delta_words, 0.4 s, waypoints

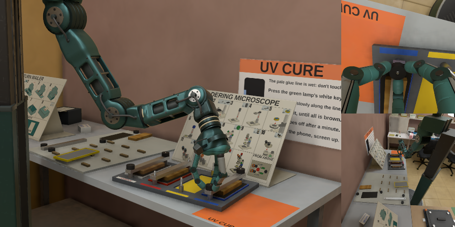R 122 404 1137, 0 100 0, -51 0 86, 25, tips 0 -22 153, 18 10 153, -17 10 153. Base. Camera 467, 0 18 98, 100 -2 0

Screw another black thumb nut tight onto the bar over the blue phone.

R down 1 cw 43 close 19t500518492i480488488m518490489 B500500500
